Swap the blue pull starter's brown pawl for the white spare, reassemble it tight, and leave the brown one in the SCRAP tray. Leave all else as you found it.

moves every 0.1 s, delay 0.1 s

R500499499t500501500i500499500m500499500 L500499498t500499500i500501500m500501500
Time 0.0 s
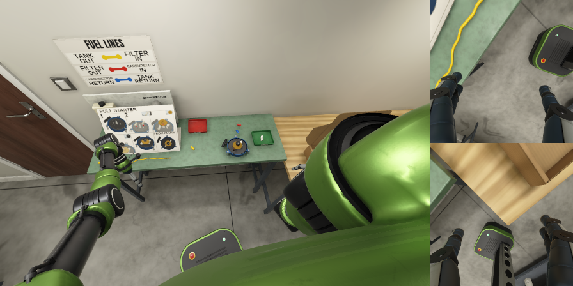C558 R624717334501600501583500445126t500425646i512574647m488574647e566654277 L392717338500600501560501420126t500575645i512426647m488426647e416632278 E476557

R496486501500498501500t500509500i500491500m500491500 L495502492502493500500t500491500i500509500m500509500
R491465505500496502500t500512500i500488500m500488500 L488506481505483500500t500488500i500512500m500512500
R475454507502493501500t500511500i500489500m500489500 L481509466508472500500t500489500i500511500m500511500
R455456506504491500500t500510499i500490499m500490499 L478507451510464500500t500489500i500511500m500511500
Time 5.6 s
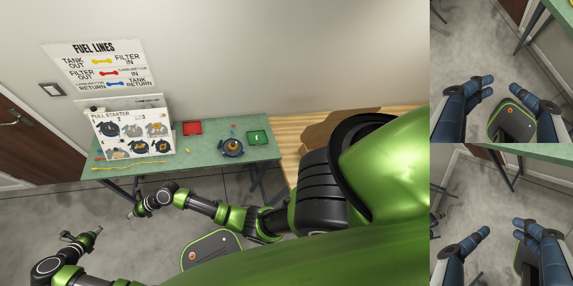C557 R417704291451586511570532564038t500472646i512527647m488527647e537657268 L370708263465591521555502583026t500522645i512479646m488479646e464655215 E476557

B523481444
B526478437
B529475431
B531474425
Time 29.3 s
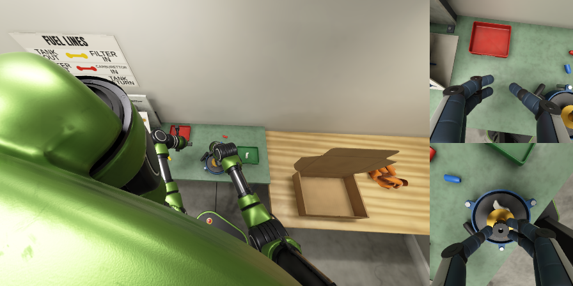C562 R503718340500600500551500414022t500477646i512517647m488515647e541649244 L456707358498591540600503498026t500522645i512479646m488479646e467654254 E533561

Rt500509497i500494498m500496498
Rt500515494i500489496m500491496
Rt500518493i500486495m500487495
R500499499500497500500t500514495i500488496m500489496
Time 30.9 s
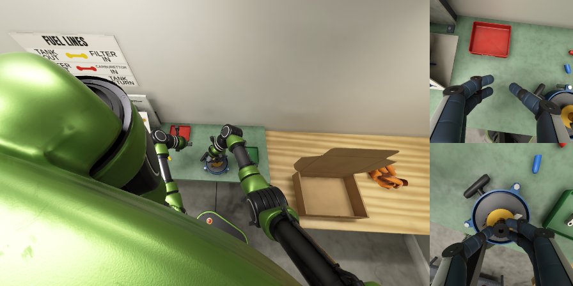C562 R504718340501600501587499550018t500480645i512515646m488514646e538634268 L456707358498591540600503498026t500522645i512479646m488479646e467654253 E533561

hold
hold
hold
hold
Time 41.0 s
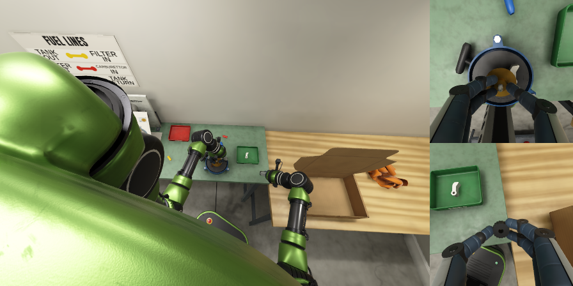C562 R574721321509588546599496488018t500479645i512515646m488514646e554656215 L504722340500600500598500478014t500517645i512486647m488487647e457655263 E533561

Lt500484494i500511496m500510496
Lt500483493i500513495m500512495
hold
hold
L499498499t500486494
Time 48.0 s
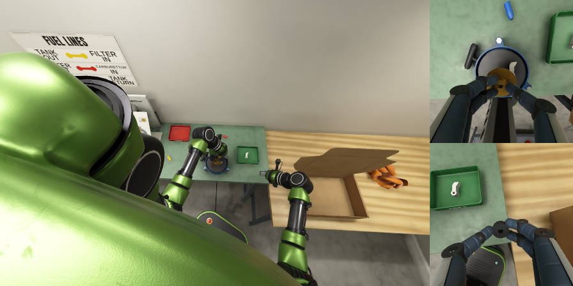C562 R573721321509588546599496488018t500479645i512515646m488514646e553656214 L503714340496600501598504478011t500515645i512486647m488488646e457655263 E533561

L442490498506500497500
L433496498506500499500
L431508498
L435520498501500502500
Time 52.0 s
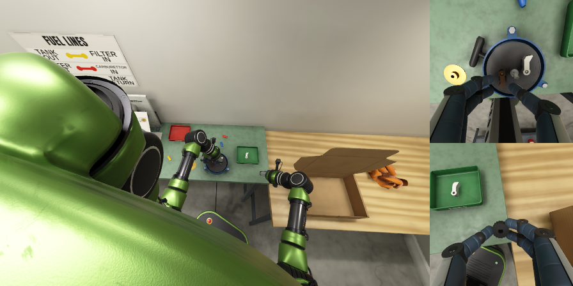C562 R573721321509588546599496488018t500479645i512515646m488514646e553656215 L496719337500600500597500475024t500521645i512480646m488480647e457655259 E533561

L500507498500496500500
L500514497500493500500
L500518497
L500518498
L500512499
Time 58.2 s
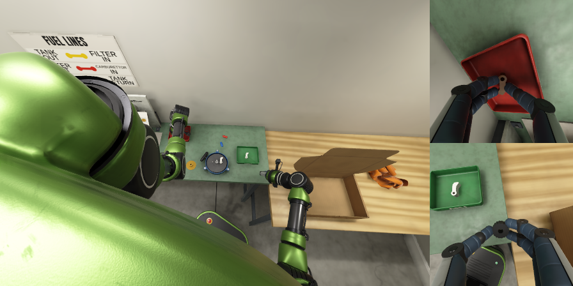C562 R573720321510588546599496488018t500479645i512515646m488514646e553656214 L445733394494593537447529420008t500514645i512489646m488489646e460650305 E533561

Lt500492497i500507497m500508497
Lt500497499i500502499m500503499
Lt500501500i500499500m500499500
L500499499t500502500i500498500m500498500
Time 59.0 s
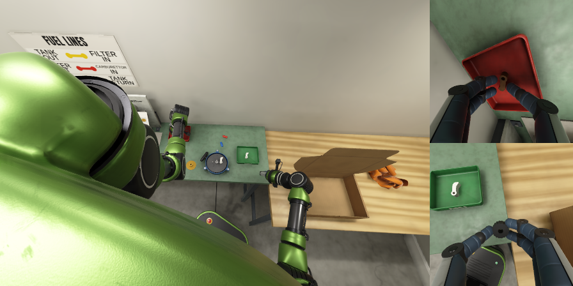C562 R573720321510588546599496488018t500479645i512515646m488514646e553656214 L445731394494593537447529420017t500518645i512484646m488484647e460650304 E533561

L508468496500503501500
L518453492500508502500t500501500
L535450486502513503500
L550456479504516503500
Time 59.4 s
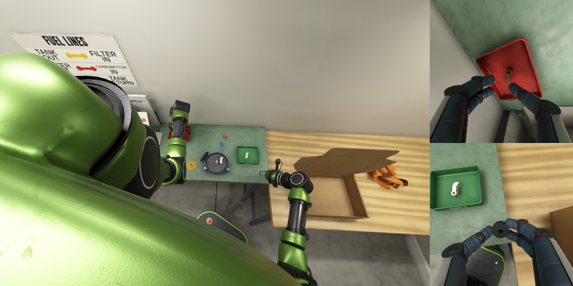C562 R574721321510588546599496488018t500479645i512515646m488514646e554656214 L448721393495593537443528423023t500521645i512480646m488480647e460651301 E533561

L562469474506519502500
L569480472507521500500
L572489471506523500500
L573495471504525500500
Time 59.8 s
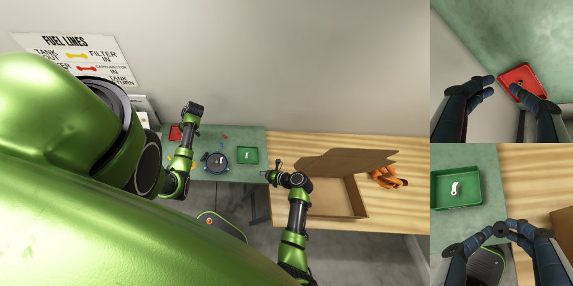C562 R573720321510588546599496488018t500479645i512515646m488514646e553656214 L468711385501590544428531438024t500521645i512480646m488480647e463654289 E533561

L572498471502526501500
L572499471501527501500
L572500471501527502500
L573499472501527502500
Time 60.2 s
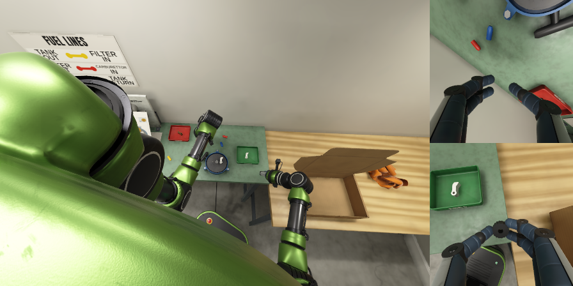C562 R573721321510588546599496488018t500479645i512515646m488514646e553656214 L491710376513589544413531462024t500521645i512480646m488480647e464655280 E533561

L573499472501526502500
L573500472499526503500
L573501472494525506500
L574504473488524511500
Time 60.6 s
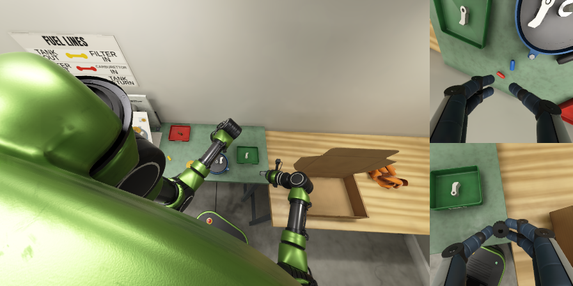C562 R573720321510588546599496488018t500479645i512515646m488514646e553656214 L515710367521590539405528489024t500521645i512480646m488480647e465656279 E533561

L574510474481522516500
L571517476477520519500
L561527480478518519500
L548535483481515516500
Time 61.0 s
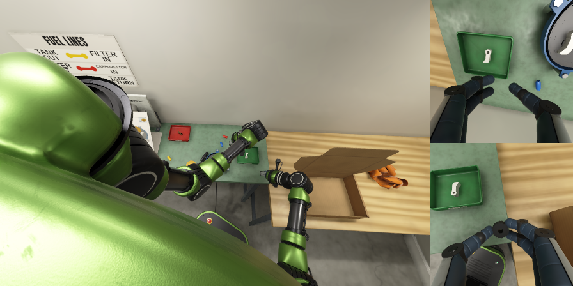C562 R573721321510588546599496488018t500479645i512515646m488514646e553656214 L541716357509599513401508511024t500521645i512480646m488480647e487649294 E533561

L530536488487511510500
L515531492492507505500
L504520495
Rt500512496i500492497m500493498
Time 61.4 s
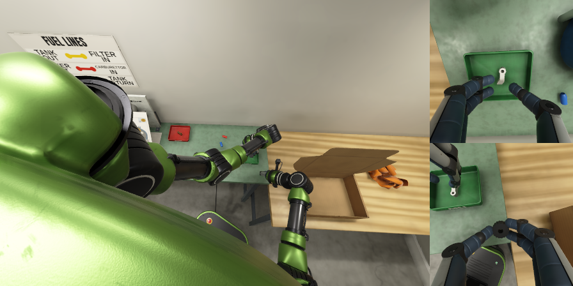C562 R573721321509588546599496488018t500479645i512515646m488514646e552656214 L548726354500600501402500520024t500521645i512480646m488480647e498643301 E533561

hold
hold
hold
hold
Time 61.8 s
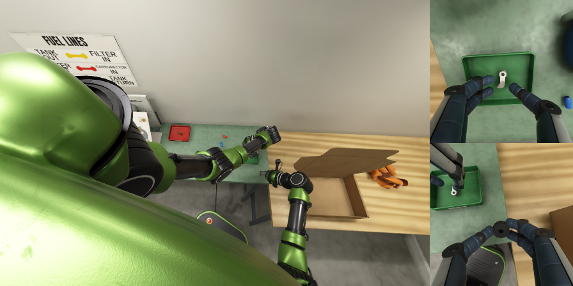C562 R573721321509588546599496488018t500480645i512515646m488515646e553656214 L548728354500600500402500521024t500521645i512480646m488480647e500642302 E533561

hold
L499506501
L498512502
L498516502
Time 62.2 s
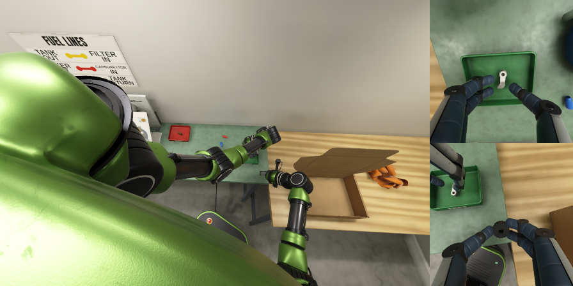C562 R573720321509588546599496488018t500480645i512515646m488515646e553656214 L548729354500600500402500521024t500521645i512480646m488480647e500642302 E533561

L499516501
L499512499
L500506499500500500500
hold
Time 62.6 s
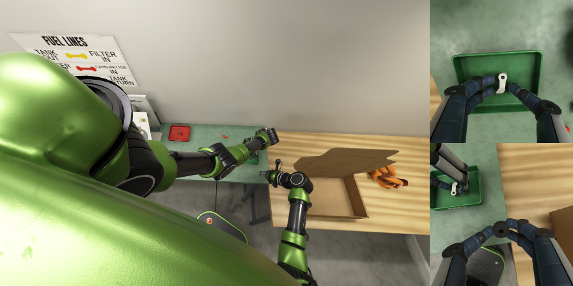C562 R573721321509588546599496488018t500480645i512515646m488515646e553656214 L548734355500600500402500521024t500521645i512480646m488480647e503639304 E533561

hold
hold
Lm500499500
Lt500496500i500505500m500505500
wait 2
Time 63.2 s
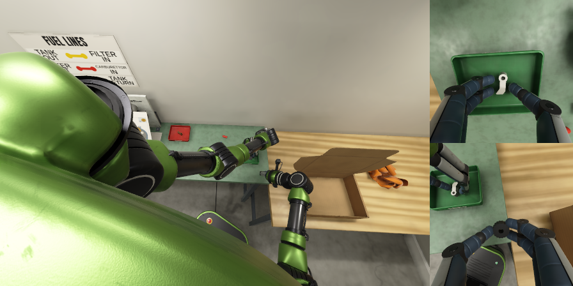C562 R573721321509588546599496488018t500480645i512515646m488515646e553656214 L548734355500600500402500521021t500520645i512482646m488482647e504639305 E533561

Rt500510497i500491497m500491497 Lt500496500i500505500m500505500
Li500505500m500505500
Lt500496500m500505500
Lt500499500i500505500m500505500
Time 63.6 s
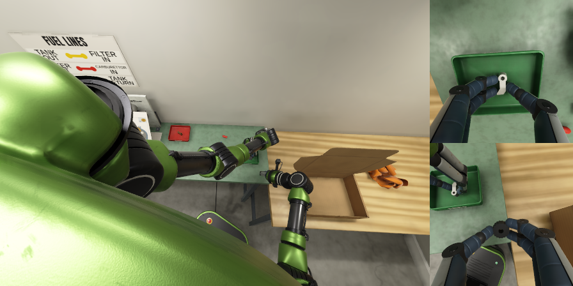C562 R573721321509588546599496488018t500479645i512515646m488515646e553656214 L548734355500600500402500521012t500516645i512487647m488487647e504639305 E533561

Li500501500m500501500
Lt500495498i500504498m500504498
Lt500490496i500507497m500507497
Lt500488495i500508496m500508496
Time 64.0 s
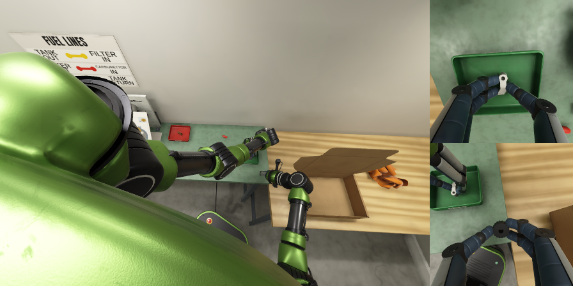C562 R573721321509588546599496488018t500479645i512515646m488514646e553656214 L548734355500600500402500521010t500515645i512489646m488489647e504639305 E533561

Lm500508497
Lm500509497
hold
hold
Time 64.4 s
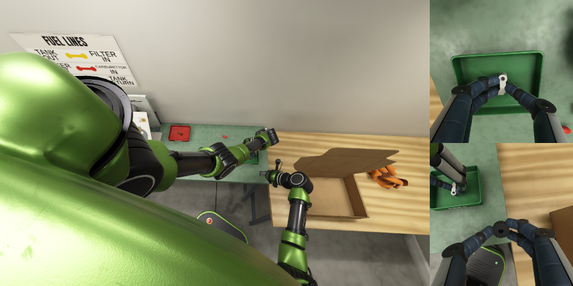C562 R573720321509588546599496488018t500479645i512515646m488514646e553656214 L548734355500600500402500521008t500514644i512489646m488489646e504639305 E533561

L499492499
L498484499501498499500
L497474499504489495500
L494468497507478491500
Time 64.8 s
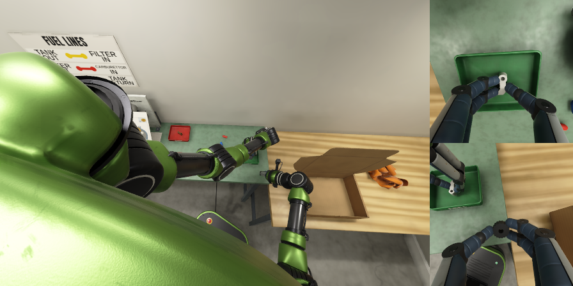C562 R573721321509588546599496488018t500479645i512515646m488514646e553656214 L548730355502600501402501518008t500514644i512489646m488489647e500641302 E533561

L490467495510470486500
L487469494510467483500
L484474493509466481500
L482477493508466480500
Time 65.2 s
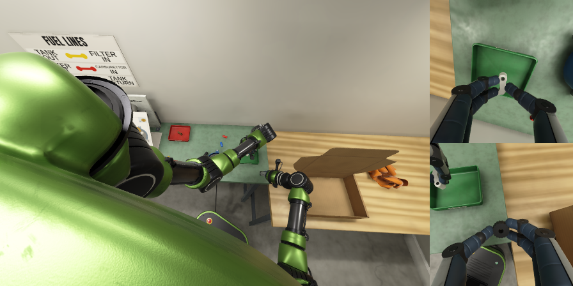C562 R573720321509588546599496488018t500479645i512515646m488514646e553656214 L545720354516598515403518485008t500514644i512489646m488489647e487649294 E533561

L481481492505465480500
L479484491502464481500
L478487491499464482500
L477489491496464484500
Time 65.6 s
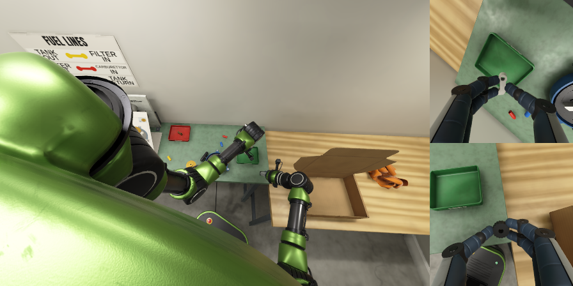C562 R573721321509588546599496488018t500479645i512515646m488514646e553656214 L540715352527592527419537455008t500514644i512489646m488489647e477653288 E533561

L477491491493464485500
L477492491491463486500
L477494491490463486500
L478495491490463487500
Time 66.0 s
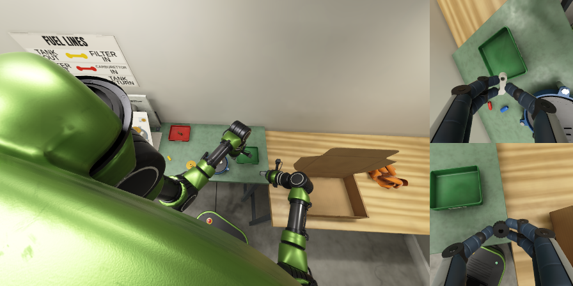C562 R573721321509588546599496488018t500479645i512515646m488514646e553656214 L533712350530590532451543424008t500514644i512489646m488489647e468655281 E533561

L478496491489464487500
L478497491489464488500
L477498491488463488500
L477499491488463488500
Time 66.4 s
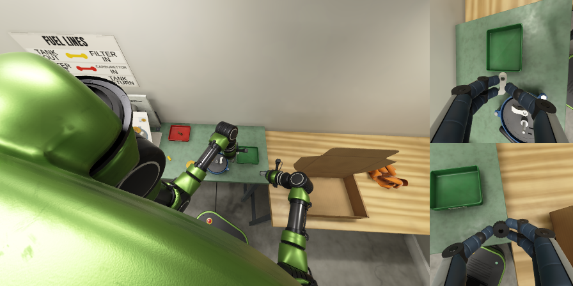C562 R573721321509588546599496488018t500479645i512515646m488514646e553656214 L526711347529590533493537407008t500514644i512489646m488489647e462656275 E533561

L477499491488463489500i500507498m500510496
L477499491488463489500
L477500491488463491500
L477500491487463492500
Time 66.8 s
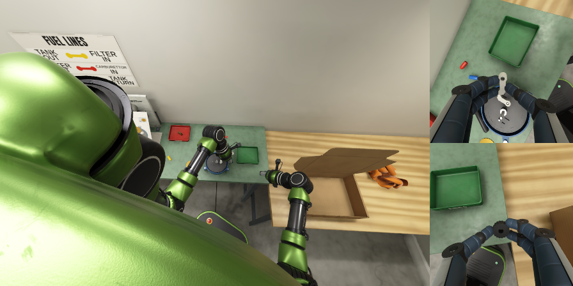C562 R573721321509588546599496488018t500479645i512515646m488514646e553656214 L519711345526591533536522409008t500514644i512489646m488489647e458656267 E533561

L477500491486463494500
L477500491485463496500
L477501491483464499500
L476501491482464501500
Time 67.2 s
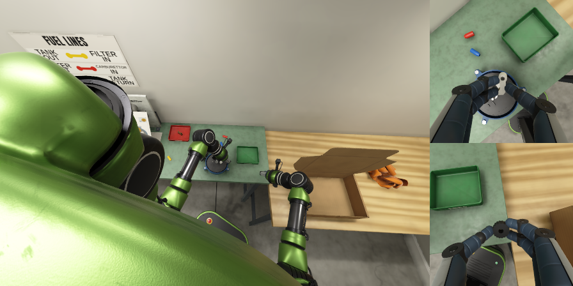C562 R573720321509588546599496488018t500479645i512515646m488514646e553656215 L511711342519594527571506430008t500514644i512489646m488489647e455655260 E533561

L475503491482465503500
L474504491482465505500
L473509491482465507500
L474515491484467507500t500491497i500508497
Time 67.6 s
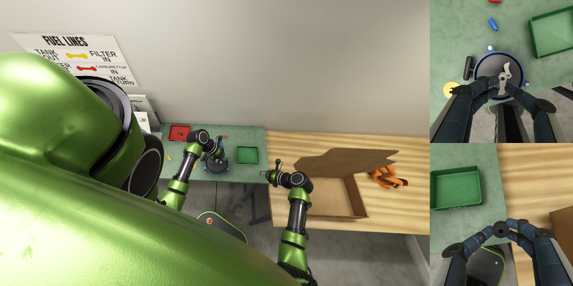C562 R573721321509588546599496488018t500479645i512515646m488514646e553656215 L503712339508599512593498463008t500514644i512489646m488489647e455654257 E533561

L481523492488476505500
L489527495
L496521497
hold
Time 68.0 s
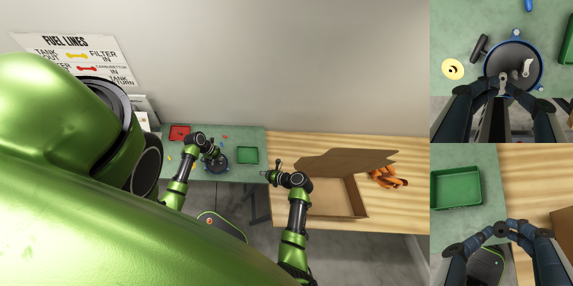C562 R573720321509588546599496488018t500479645i512515646m488514646e554656215 L497720337501600500599499488008t500514645i512489646m488489647e456654256 E533561

hold
hold
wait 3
L499500499500502500500
L498501499500506500500
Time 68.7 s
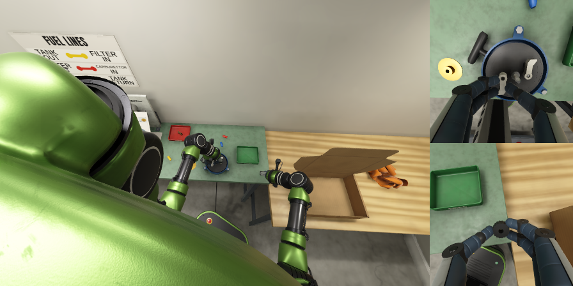C562 R573721321509588546599496488018t500479645i512515646m488514646e553656215 L497722337500600500599500488008t500514645i512489646m488489647e456654256 E533561

L498502499500507500500
L499504499500506500500
Rm500490496 L499505499
L500506499
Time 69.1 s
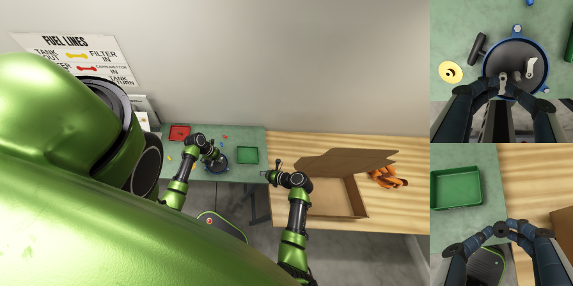C562 R573721321509588546599496488018t500479645i512515646m488514646e553656215 L496722337500600500598500482008t500514645i512489646m488489647e456655257 E533561

L500505499
L500505499
L500506499
L500507499
